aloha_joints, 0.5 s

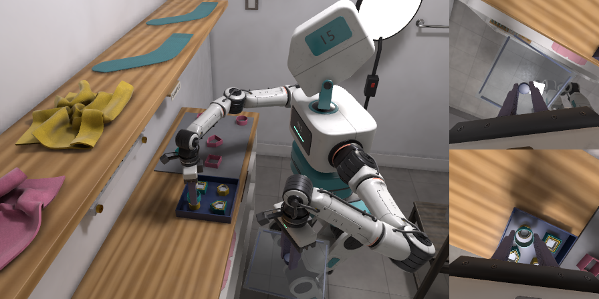R joints 99 -6 -98 47 -77 89 -124, 553 35 66, 0 0 -100, -7 -100 0, 50. L joints 121 88 -94 114 103 -115 42, 321 440 168, -1 0 -100, 25 -97 0, 29. Torso joints 317. Base. Camera 567 983 985, -12 -79 -60, -99 17 -3
[2.120, 1.542, -1.633, 1.982, 1.801, -2.013, 0.742, 0.22, 1.719, -0.104, -1.716, 0.815, -1.350, 1.558, -2.162, 0.39, 0.317, 0.000, 0.000, 0.000]

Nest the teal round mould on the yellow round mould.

[2.121, 1.542, -1.631, 1.982, 1.802, -2.015, 0.742, 0.15, 1.695, -0.102, -1.727, 0.813, -1.362, 1.534, -2.167, 0.36, 0.318, 0.000, 0.000, 0.000]
